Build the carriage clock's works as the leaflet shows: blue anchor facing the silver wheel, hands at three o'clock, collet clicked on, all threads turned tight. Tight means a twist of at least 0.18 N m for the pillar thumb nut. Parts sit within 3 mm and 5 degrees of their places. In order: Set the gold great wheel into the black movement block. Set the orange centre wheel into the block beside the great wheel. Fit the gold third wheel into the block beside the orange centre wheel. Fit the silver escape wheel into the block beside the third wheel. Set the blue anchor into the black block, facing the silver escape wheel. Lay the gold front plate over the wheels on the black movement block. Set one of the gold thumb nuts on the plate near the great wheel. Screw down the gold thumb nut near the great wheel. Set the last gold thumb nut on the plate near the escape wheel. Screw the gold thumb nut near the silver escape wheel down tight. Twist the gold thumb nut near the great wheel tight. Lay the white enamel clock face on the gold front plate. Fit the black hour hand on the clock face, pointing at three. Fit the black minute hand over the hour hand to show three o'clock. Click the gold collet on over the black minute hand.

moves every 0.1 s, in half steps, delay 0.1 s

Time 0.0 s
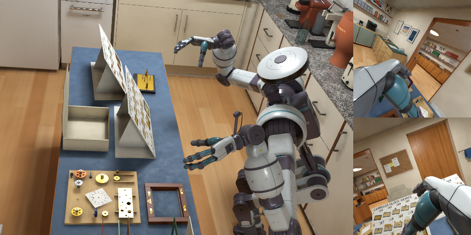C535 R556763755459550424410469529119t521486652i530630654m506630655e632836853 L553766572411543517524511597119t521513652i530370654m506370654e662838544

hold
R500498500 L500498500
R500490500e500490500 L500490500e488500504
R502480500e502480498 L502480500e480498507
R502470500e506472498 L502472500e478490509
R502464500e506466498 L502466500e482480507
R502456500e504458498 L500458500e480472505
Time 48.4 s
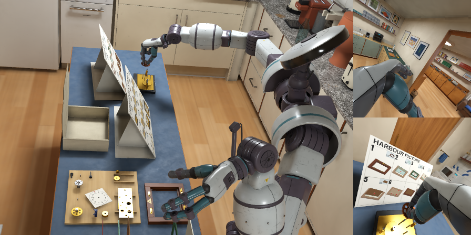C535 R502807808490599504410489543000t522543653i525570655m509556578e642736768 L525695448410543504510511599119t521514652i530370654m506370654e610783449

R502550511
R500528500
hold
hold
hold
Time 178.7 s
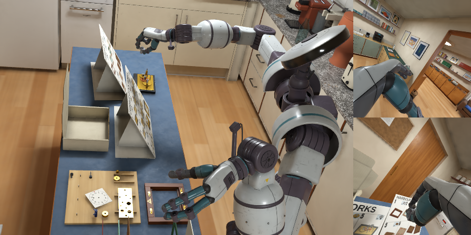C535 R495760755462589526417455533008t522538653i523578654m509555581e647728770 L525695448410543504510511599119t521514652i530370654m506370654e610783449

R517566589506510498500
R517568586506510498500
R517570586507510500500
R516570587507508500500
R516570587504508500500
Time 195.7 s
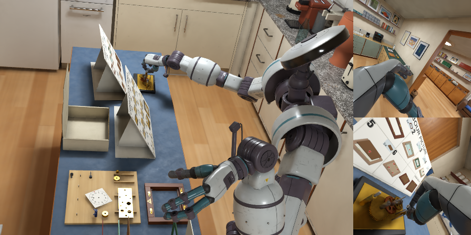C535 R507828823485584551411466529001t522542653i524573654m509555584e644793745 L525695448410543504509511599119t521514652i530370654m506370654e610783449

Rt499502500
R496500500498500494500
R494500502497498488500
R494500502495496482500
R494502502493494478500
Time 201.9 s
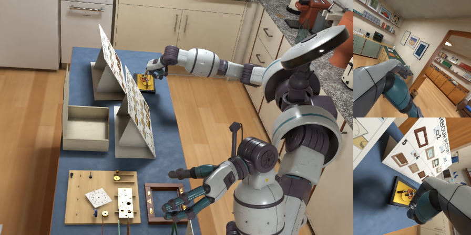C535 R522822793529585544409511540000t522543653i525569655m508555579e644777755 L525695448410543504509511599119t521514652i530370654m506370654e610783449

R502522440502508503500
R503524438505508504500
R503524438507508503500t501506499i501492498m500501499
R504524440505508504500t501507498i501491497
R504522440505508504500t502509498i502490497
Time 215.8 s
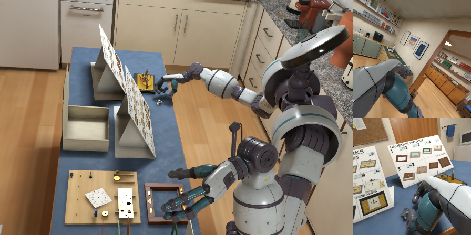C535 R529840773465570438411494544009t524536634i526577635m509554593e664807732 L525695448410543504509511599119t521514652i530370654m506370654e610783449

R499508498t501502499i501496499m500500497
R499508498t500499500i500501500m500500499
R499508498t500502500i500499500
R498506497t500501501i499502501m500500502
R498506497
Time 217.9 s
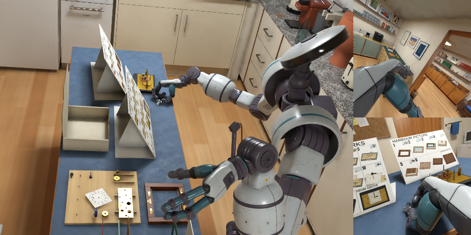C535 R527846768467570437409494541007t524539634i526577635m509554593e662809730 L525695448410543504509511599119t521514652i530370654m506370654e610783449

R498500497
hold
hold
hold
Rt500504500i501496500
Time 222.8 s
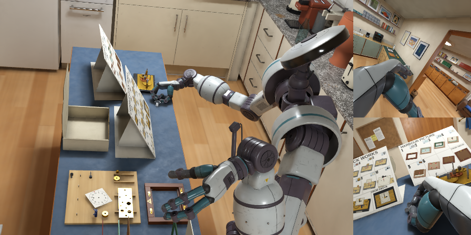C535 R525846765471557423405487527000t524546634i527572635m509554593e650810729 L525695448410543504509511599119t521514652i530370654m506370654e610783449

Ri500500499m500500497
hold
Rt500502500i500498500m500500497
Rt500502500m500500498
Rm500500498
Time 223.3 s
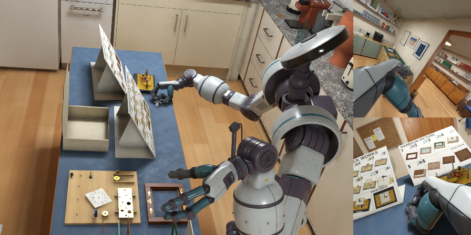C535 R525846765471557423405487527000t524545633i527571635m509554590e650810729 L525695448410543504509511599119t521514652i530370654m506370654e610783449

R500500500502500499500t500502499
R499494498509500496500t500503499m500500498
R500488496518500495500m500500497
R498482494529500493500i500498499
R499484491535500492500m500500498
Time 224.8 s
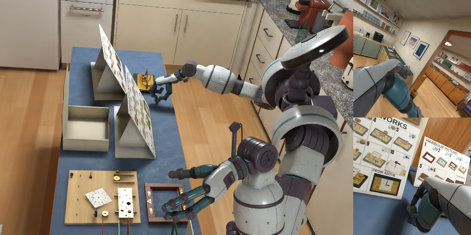C535 R525839762486598484402489517000t524546633i527571636m509554585e667798740 L525695448410543504509511599119t521514652i530370654m506370654e610783449

R496494486537500491500i501497499
R496496486534500490500
R495494489529500493500
R499496491521500496500
R500498496512498497500
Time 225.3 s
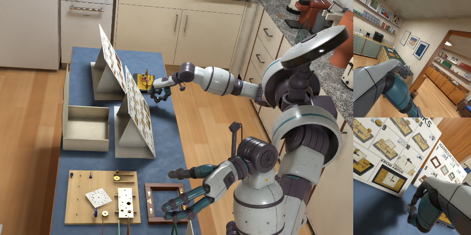C535 R524838760494599516401491514000t524546633i528571636m509554585e666797741 L525695448410543504509511599119t521514652i530370654m506370654e610783449

hold
hold
R500502500
R501498502497502499500
R500484512492506503500
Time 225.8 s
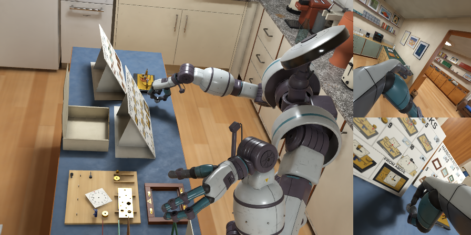C535 R524837760495598521401492513000t524546633i528571636m509554585e666796742 L525695448410543504509511599119t521514652i530370654m506370654e610783449

R498466527484510505500
R498452542478514507500
R499444553474518507500
R498446563472518508500
R496456571472518508500
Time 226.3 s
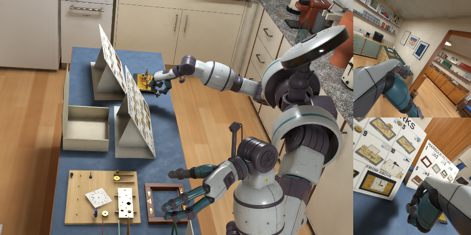C535 R524828767492599507403491524000t524546633i528571636m509554585e664795743 L525695448410543504509511599119t521514652i530370654m506370654e610783449

R492472576475516506500
R490484580480514506500
R489490583483512506500
R490490585483512506500
R491490582484514505500
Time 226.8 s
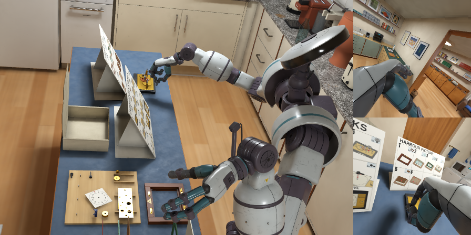C535 R521821788485598486409492540000t524546633i528571636m509554585e656791747 L525695448410543504510511599119t521514652i530370654m506370654e610783449

R490492580484514505500
R486496575486510504500
R483496570488508503500
R480500561492506503500
R476502551497504502500
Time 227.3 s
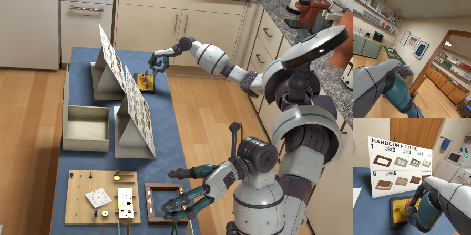C535 R517819807480594474413496549000t524546633i528571636m509554585e643785750 L525695448410543504509511599119t521514652i530370654m506370654e610783449

R473506543
R473504539
R473506536
R474506533
R477512527
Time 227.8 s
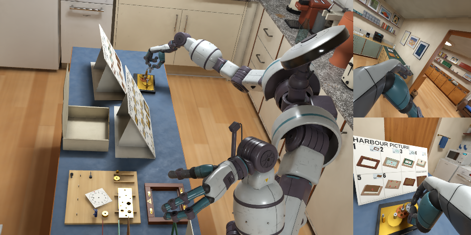C535 R510821817480594472413496550000t524546633i528571636m509554585e632781751 L525695448410543504509511599119t521514652i530370654m506370654e610783449

R482516521
R490520511
R498518504
R502514499
hold
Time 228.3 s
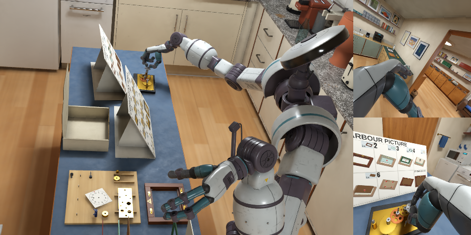C535 R506825822480594473413496550000t524546633i528571636m509554585e625780750 L525695448410543504509511599119t521514652i530370654m506370654e610783449

hold
R500500500500502500500
hold
hold
R495500496497500495500
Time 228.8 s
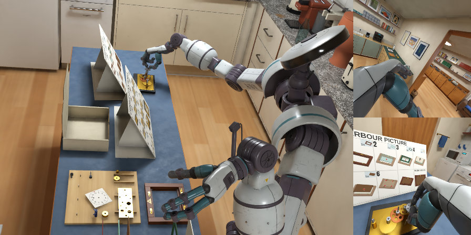C535 R506826822479594473414495551000t524546633i528571636m509554585e625780750 L525695448410543504509511599119t521514652i530370654m506370654e610783449

R490502492495500492500
R491506494496500493500
R495514496
R499514498502500496500
R500508500508500495500
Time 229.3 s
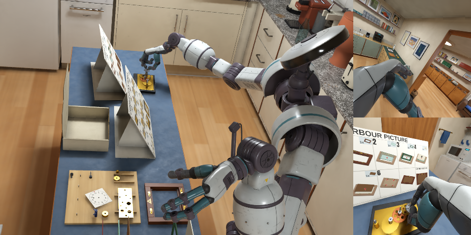C535 R505828820484594471414501551000t524546633i528571636m509554585e622779750 L525695448410543504509511599119t521514652i530370654m506370654e610783449

R499500498519500488500
R498496497525500484500
R497494495530500481500
R498498494534500478500
R497498495535500480500
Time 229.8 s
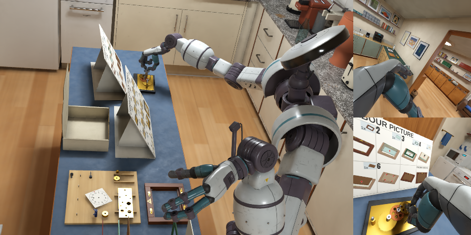C535 R505828820496599490414501551000t524546633i528571636m509554585e625778751 L525695448410543504509511599119t521514652i530370654m506370654e610783449

R497496495533500481500
R497496495529500482500
R497498495524500485500
R499496498513500491500
R500494500503500498500
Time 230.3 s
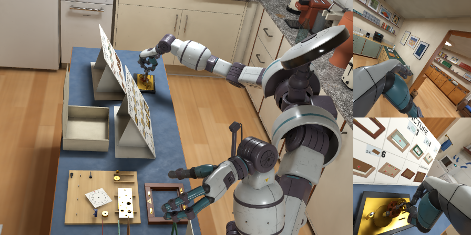C535 R505827820510598515414501551000t524546633i528571636m509554585e625777752 L525695448410543504509511599119t521514652i530370654m506370654e610783449

R503488505495498503500
R505484508493498504500
R505486508495500503500
hold
hold
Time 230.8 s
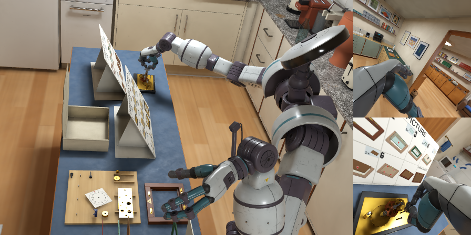C535 R506825822509599513414501551000t524546633i528571636m509554585e626776752 L525695448410543504509511599119t521514652i530370654m506370654e610783449

hold
hold
R502502503
R506504506
R506506506499500503500
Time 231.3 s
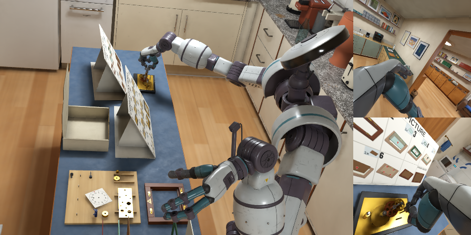C535 R506825822509599513414501551000t524546633i528571636m509554585e626776752 L525695448410543504509511599119t521514652i530370654m506370654e610783449

R502506503
R501508502
R500500500
hold
hold
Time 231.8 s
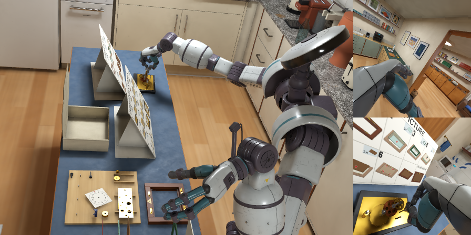C535 R507825823508599513414500551000t524546633i528570636m509554585e627776752 L525695448410543504509511599119t521514652i530370654m506370654e610783449

hold
hold
hold
R501500497
R500502496
R499504498
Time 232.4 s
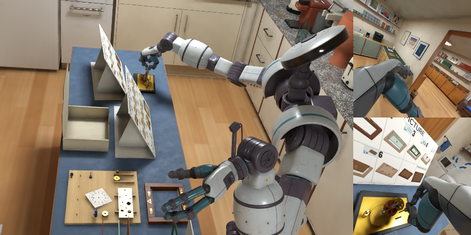C535 R507825822508599513414500551000t524546633i528570636m509554585e627776752 L525695448410543504509511599119t521514652i530370654m506370654e610783449

R498506501
hold
R500504500
R500504500
R500506500
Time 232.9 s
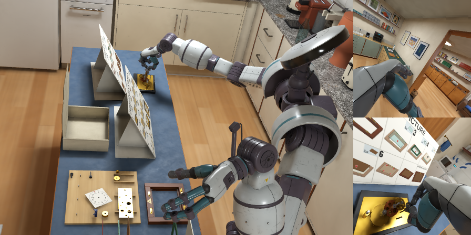C535 R507826822508599513414500551000t524546633i528570636m509554585e627777752 L525695448410543504509511599119t521514652i530370654m506370654e610783449

R500504500
R500504500
hold
hold
R499500498
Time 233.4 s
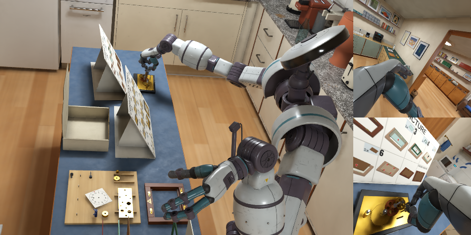C535 R507827822508599513414500551000t524546633i528570636m509554585e627777752 L525695448410543504509511599119t521514652i530370654m506370654e610783449

hold
hold
R500502500500498500500
R503504501498496504500
R504508502495494508500
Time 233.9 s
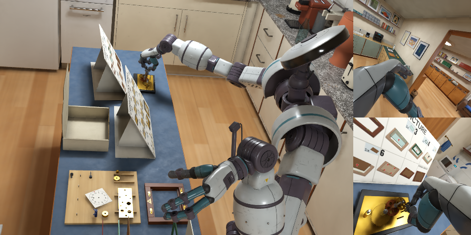C535 R506828822507599512413500550000t524546633i528570636m509554585e627777752 L525695448410543504509511599119t521514652i530370654m506370654e610783449

R505508504495492510500
R504508502495490510500
R503510501497486507500
R501512502499484503500
R498510501500484500500
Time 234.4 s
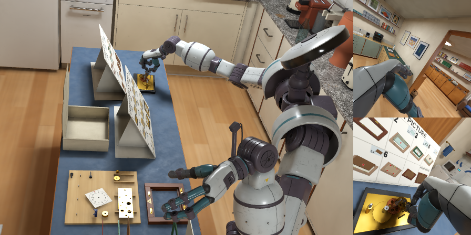C535 R507830822500600510409496542000t524546633i528570636m509554585e630778752 L525695448410543504509511599119t521514652i530370654m506370654e610783449

R498510501500484500500
R498510501500484500500
R498512501500482500500
R498512501500484500500
R500510500498488501500
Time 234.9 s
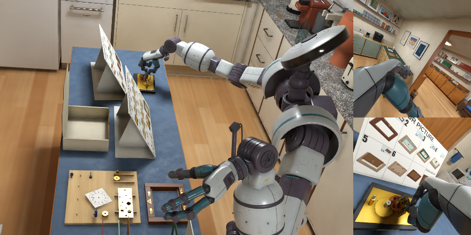C535 R507833823498600510404496527000t524546633i528570636m509554585e628778752 L525695448410543504509511599119t521514652i530370654m506370654e610783449

hold
R500502500500498500500
hold
hold
R498504501t501502499i500499499
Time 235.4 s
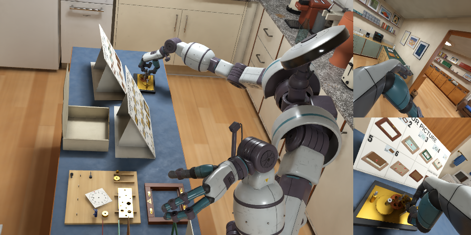C535 R507834823498600509403496523000t524546633i528570636m509554585e627778752 L525695448410543504509511599119t521514652i530370654m506370654e610783449

R500508500t500501500i500499500
R500508500t500499500i500501500
hold
Rt500498500i500502500
R500496500t500498500i500502500
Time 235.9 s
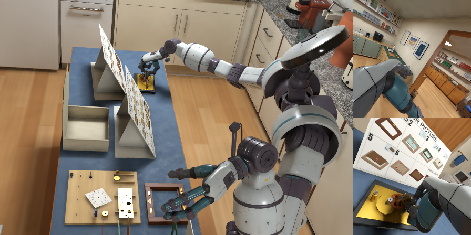C535 R507835823498600509403496523000t524545634i528571636m509554585e627778751 L525695448410543504509511599119t521514652i530370654m506370654e610783449

R500482500t500496500i499505500m500500501
R501462502t500496500m500500504
R502444511m500500506
R506438520m500500506
R508446523
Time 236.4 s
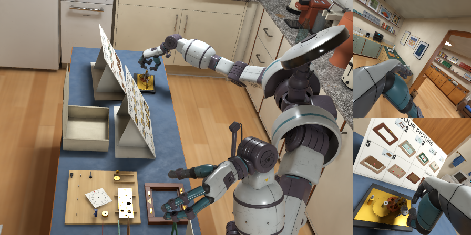C535 R507827824498600510403495524004t524540634i527576636m509554590e628776753 L525695448410543504509511599119t521514652i530370654m506370654e610783449

R506462520
R502480511m500500501
R500492504
hold
hold
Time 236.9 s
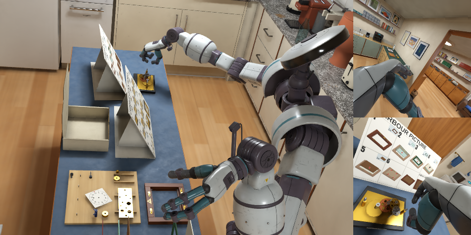C535 R508820827498600509403496523005t524540634i527576636m509554593e627772755 L525695448410543504509511599119t521514652i530370654m506370654e610783449

hold
Rt500496505i498506507
Rt500482516i496522517
Rt500468520i495541518
Rt498455512i497541509
Rt500466503i499529499
Rt498480498
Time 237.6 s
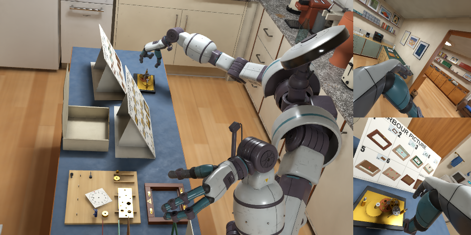C535 R508820827498600509403496524067t523500654i521621655m509554593e627772755 L525695448410543504509511599119t521514652i530370654m506370654e610783449

Rt499492499
Rt499496499
hold
hold
hold
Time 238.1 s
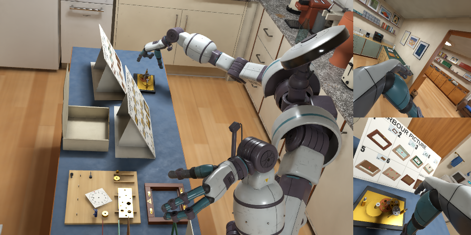C535 R508820827498600509403496524085t522486652i521629652m509554593e627772755 L525695448410543504509511599119t521514652i530370654m506370654e610783449

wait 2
R501480487t499506501i500491502
R504464469501498502500t499509502i500487502
R507462441502498506500t499512502i500486502e548526498
R513476416503498508500t500511501i500488501e561546487
R516484399503498508500i500489500
